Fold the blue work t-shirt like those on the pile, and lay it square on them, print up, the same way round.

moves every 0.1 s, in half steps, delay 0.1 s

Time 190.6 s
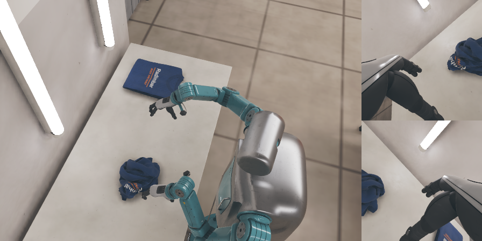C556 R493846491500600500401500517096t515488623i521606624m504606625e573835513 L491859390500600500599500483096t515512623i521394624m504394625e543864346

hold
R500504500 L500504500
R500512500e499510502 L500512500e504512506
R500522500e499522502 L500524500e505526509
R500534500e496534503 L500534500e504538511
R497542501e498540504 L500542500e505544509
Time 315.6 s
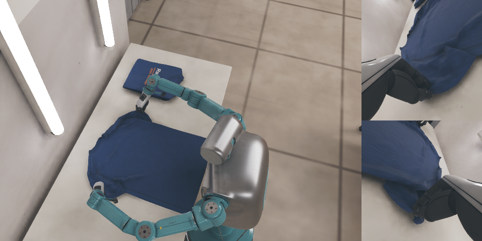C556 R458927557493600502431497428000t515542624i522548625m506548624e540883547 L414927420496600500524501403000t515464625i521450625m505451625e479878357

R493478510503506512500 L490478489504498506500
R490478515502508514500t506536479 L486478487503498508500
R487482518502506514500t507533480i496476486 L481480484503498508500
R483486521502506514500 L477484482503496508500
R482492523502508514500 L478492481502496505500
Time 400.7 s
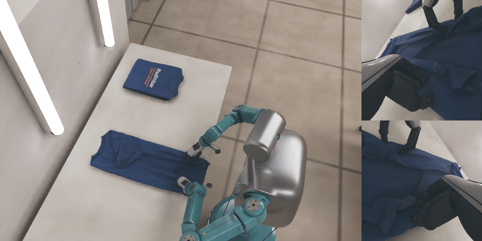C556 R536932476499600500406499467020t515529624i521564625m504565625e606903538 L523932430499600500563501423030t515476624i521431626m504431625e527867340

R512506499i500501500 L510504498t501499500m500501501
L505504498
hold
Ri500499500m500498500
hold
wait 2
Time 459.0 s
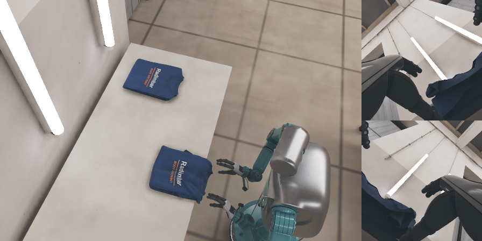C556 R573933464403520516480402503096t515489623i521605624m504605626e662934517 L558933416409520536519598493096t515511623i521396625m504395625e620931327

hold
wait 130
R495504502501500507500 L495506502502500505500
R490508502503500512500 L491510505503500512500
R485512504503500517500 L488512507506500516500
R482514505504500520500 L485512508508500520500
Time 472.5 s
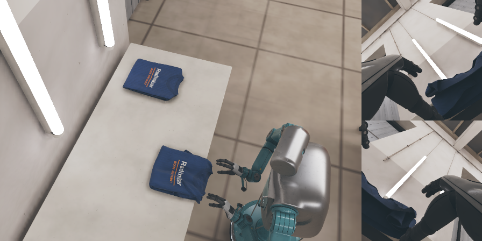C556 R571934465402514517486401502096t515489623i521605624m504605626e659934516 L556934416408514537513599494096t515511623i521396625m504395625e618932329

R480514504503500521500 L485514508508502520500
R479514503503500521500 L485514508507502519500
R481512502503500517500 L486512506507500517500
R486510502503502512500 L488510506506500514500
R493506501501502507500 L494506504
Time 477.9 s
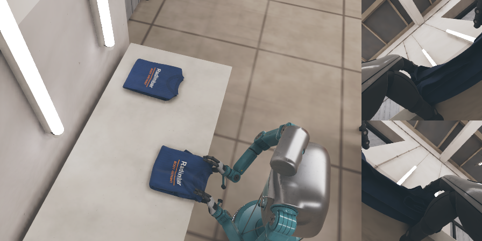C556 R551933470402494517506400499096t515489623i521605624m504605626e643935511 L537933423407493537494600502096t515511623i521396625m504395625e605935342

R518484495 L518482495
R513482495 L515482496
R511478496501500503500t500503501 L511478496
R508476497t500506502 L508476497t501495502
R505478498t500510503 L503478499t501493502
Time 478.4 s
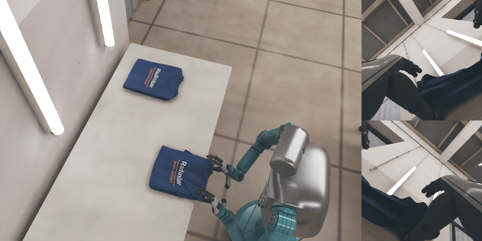C556 R555928469402493517507400499096t515482621i521605624m504605626e647934514 L542927422407494537494600502096t515516622i521396625m504395625e607934338

R500484500t500509503 L500486500t500494502
Rt500507502
hold
R497500501
hold
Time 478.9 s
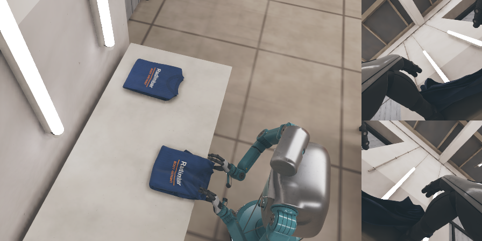C556 R556925469402493517507400499096t516490624i521605624m504605626e647934515 L542925422407494537494600502096t515510624i521396625m504395625e607934338

L497498501
Lt500499500
Rt499504501i500499501 Lt500497501i500501501m500501500
Rt499510501i500490501m500494500 Lt500493501i500509501m500506500
Rt500515501i500485501m500489500 Lt500487501i500515501m500512500
Rm500489500 Lt500486501i500512500m500512500
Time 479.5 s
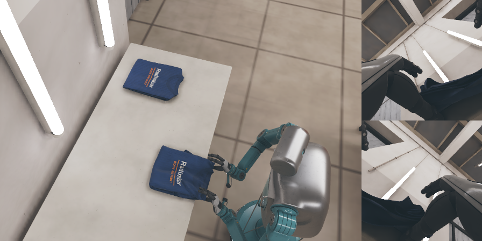C556 R556925468402493517506400499088t515494624i521595626m504599626e647934515 L542925422407494537494600502089t515507624i521405626m504401625e607934337

Rt500513501i500491500m500489500 Lt500487500i500509499m500512500
Rt500513500i500489500m500488500 Lt500488500i500510500m500512500
Rt500514500i500489500m500488500 Lt500487500i500512500m500512500
Rt500513500i500491500m500489500 Lt500486500i500505500m500510500
Rt500505500m500495500 Li500505500m500505500
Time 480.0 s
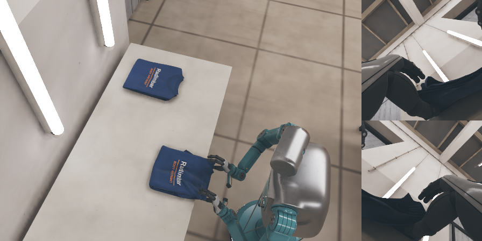C556 R556925469402493517507400499054t515511624i521579626m504581626e647934515 L542925422407494537494600502056t515491624i521421625m504419625e607934337

Rt500503500m500496500 Lt500495500i500502500m500503500
Rt500503500 Lt500501500i500501500m500501500
Ri500497500 Lt500494499i500505499m500504499
Rt500510499i500491499m500496499 Lt500498500i500501500m500501500
Rt500502500i500498500m500499500 Lt500495500i500504500m500502500
Ri500504500 Lt500501500i500498500m500499500
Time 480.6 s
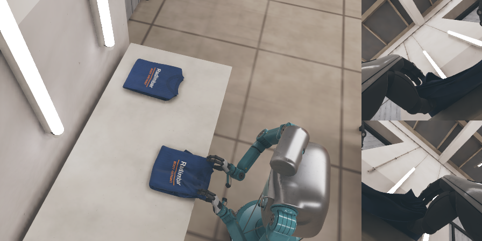C556 R556925469402493517507400499040t515519624i521572625m504576625e647934515 L542925422407493537494600502044t515483624i521424625m504424625e607934338

Ri500506500m500502500 Lt500501500m500499500
hold
hold
hold
R495500502499500497500t500504500i500497500m500497500 L497500501t500497500i500502500m500502500
R490500502t500506500i500495500m500495500 L493500501499500497500t500495500i500504500m500505500
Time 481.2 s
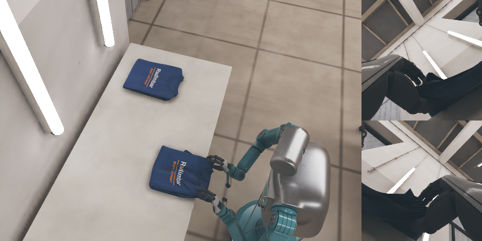C556 R555925469402493517507400499046t515517624i521577625m504578625e647934515 L542925422407493537494600502046t515484624i521423625m504423625e607934338

R490500502500500496500 L490500502
R492500503500500496500t500505500i500495500m500495500 L490500502497500496500t500496500i500504500m500505500
R492500503500500496500t500504500i500495500m500495500 L492500503498500495500t500497500i500504500m500505500
R492500503499500497500t500504500i500495500m500495500 L495500502t500497500i500504500m500505500
R495500502499500497500t499504500i500495500m500495500 L495500502499500497500t500497500i500504500m500505500
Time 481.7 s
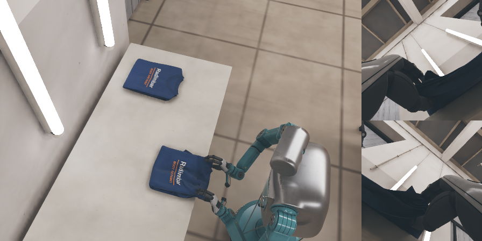C556 R553925469401497517503400499030t516524624i521569625m505570625e646934515 L540925422407497537497600501034t516478624i521429625m504430625e606934338

R495500502498500495500t499504500i500495500m500495500 L495502502499500497500t500496500i500504500m500505500
R495502502t500504500i500495500m500495500 L497502501497500496500i500504500m500505500
R497504501500500496500t500505500i500495500m500495500 L497504501498500495500t499496500i500504500m500505500
R497506501500500496500t500505500i500495500m500495500 L497506501498500495500t499496500i500504500m500505500
R497508501500500496500t500505500i500495500m500495500 L497508501t500496500i500504500m500505500
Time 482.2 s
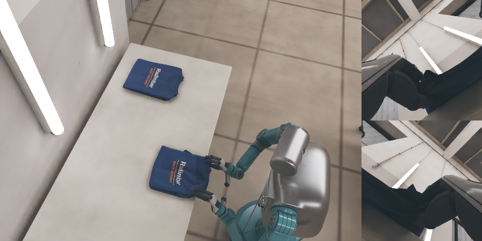C556 R552926470401501517499400500017t515530625i521562625m505562625e646934515 L539926423407501537501600500023t515474624i521435625m504438625e606934338

R498510499500500496500t500505500i500495500m500495500 L498510499499500497500t500496500i500504500m500505500
R500510500t500505500i500495500m500495500 L500510500498500495500t500496500i500504500m500505500
R500506500499500497500t500506500i500494500m500495500 L500506500t500496500i500504500m500505500
Rt500507500i500494500m500495500 Lt500495500i500504500m500505500
Rt500505499i500492499m500494499 Lt500495500i500505500m500506500
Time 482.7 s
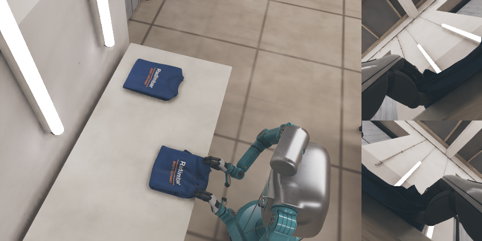C556 R552928470401504517496400500008t515533626i521556626m505556626e647934515 L538928423407504537504600499012t515469624i521440625m504445626e607934337

Rt500504498i500491498m500493499 Lt500494500i500505500m500506500
Ri500495498m500493499 Lt500493500i500506500m500507500
Ri499497499m500493499 Lt500497499i500506500m501506499
Rt501518495i498491496m500497497 Li500508499
Rt503533488i498483492m500493494 Li500509498
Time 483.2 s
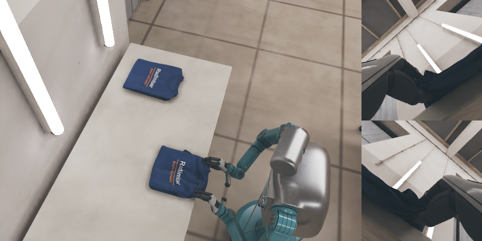C556 R552928470401504517496400500006t515529626i521551626m504550626e647934515 L538928423407504537504600499007t516469626i521445627m504450627e607934337

Rt505545479i497475486m501489492 Lt500483496i499509497m500507497
Rt506545478i498474486 Lt502468489i498516492m501511494
Lt505457480i497523487m501515491
Lt505456478i498525486m501516490
Rt506544478
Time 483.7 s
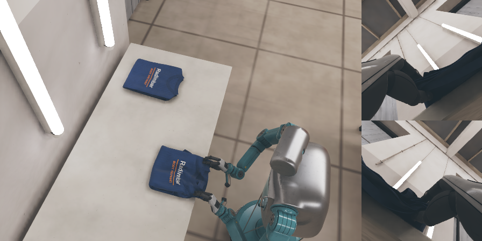C556 R551928470401504517496400500003t515532625i521551626m501551625e647934515 L538928423407504537504600499003t516468625i521449626m506450627e607934337

Ri497472485
Rm504487493
Li498526486
hold
R499492502499500497500 L497492501
R497482501498500495500 L497482501499500497500
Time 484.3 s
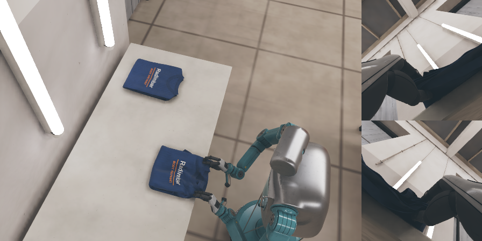C556 R551927470402505517495400501003t515532625i521551626m501551625e647934515 L538927423407504537504600498003t515467625i521448626m503451627e607934337

R496470503499500493500 L496468500497500492500
R494460504498500490500 L493460501496500489500
R492454503498500490500 L490454502496500489500
R492454503498500490500e495494511 L490454502495500491500
R489454504498500490500e492492512 L490454502495502491500
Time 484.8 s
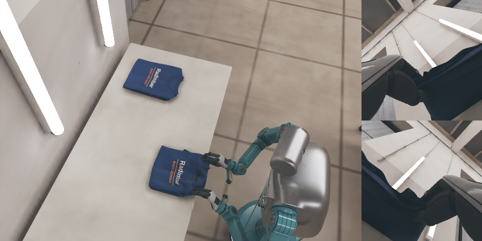C556 R550917470402513517487401502003t515532625i521551626m501551625e648932518 L536917423408513536512599495003t515467625i521448626m503451627e607933335

R488456506498500490500 L488454501497502492500
R488454506498500490500 L488454503497500492500
R487456505499500493500 L487456505497500492500
R486456506499500493500 L485456504497500492500
R484456506499500493500 L483456503497500492500
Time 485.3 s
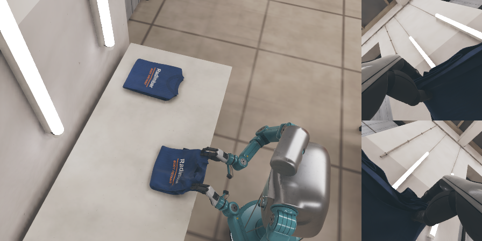C556 R546906472404522516478402504003t515532626i521551626m501550625e645931519 L533905424409522537520598492003t515467625i521448626m503451627e605933336

R484456506499500493500 L483456503497500492500
R481456507497500492500 L482456505496500494500e466492510
R481458507497500492500 L480456504496500494500e459488511
R481456507499500493500 L480458504497500492500e458488513
R480456506500500491500 L480458506497500492500e457486515
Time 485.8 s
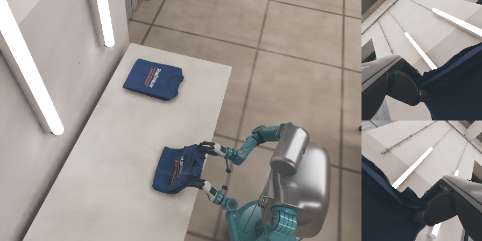C556 R541894473406529516471404505003t515532626i521551626m502550625e637929519 L528894425411529536527596489002t515467625i521448626m503451627e596931339

R479458507500500491500 L480458506497500492500e456482517
R480460506499500493500 L478460505497500492500e456480517
R480460506497500492500 L478460505497500492500e455478516
R477460507497500492500 L480458506496500494500e455476516
R479458507499500493500 L480458506498500495500e458474518
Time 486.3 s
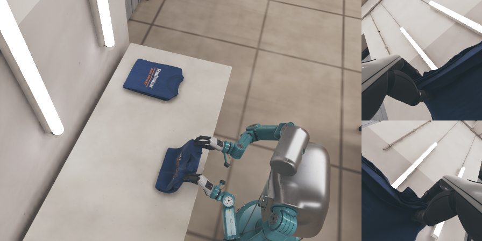C556 R535883475408537515464407507003t515532626i521550626m502550625e626924519 L522883427414536535534593486002t515467625i521448626m503451627e584925344

R479460507499500493500 L477460507498500495500e461474517
R477462507499500493500 L475462506498500495500e460472518
R474462508 L475462506498500495500e463472518
R474462508500500496500 L475462506498500495500e464470518
R475462510498500495500 L474462508498500495500e464468518
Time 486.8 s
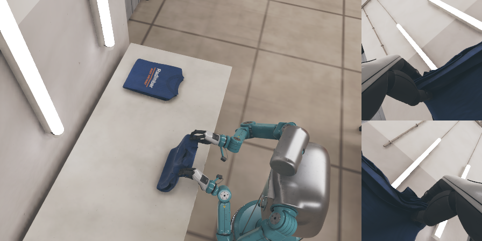C556 R529873477410542515459409507003t515532626i521550626m502550625e616916519 L515873428416541534538591485002t515467625i521448626m503451627e573918348

R473462509499500493500 L474464508498500495500
R471464508499500493500 L472464507498500495500
R471464508498500495500 L471462508498500495500
R472464507498500495500 L471464508498500495500
R471464508498500495500e470462501 L471464508498500495500
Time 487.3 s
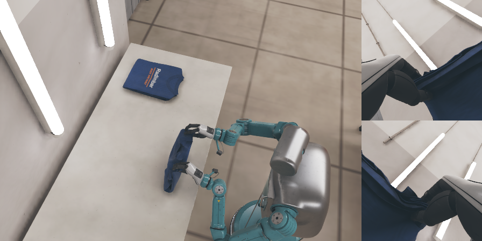C556 R521864479413547515453412508003t515532626i521550626m502550625e607908518 L508863431418546533543589483002t515467625i521448626m503451627e565909354

R474470508500500496500 L474470508498500495500
R481476507500500496500 L480476506498500495500
R489486504 L489486504
L497494501
hold
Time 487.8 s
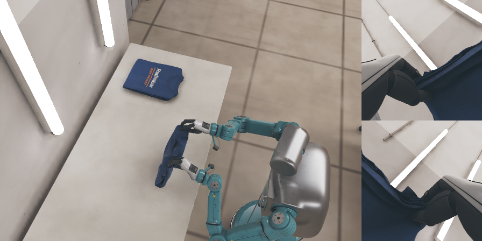C556 R517859481415550514451413509003t515532626i521550626m502550625e603902519 L503858432420550532546587482002t515467625i521449626m503451627e561904357

R500498500
hold
hold
hold
hold
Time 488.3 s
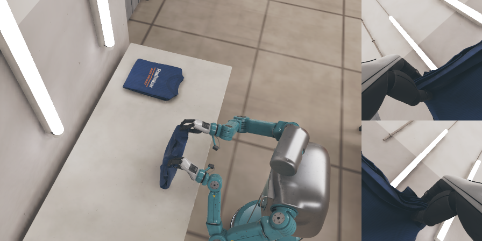C556 R517858481415550514451413509003t515532626i521550626m502550625e603902519 L503858432419550533546587482002t515467625i521449626m503451627e561904357

hold
hold
hold
hold
hold
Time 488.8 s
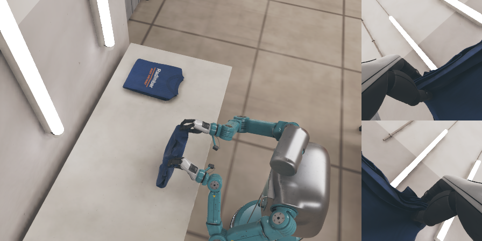C556 R517858481415550514451413509003t515532626i521550626m502550625e603902519 L503858432419550533546587482002t515467625i521449626m503451627e561904357

hold
hold
hold
hold
hold
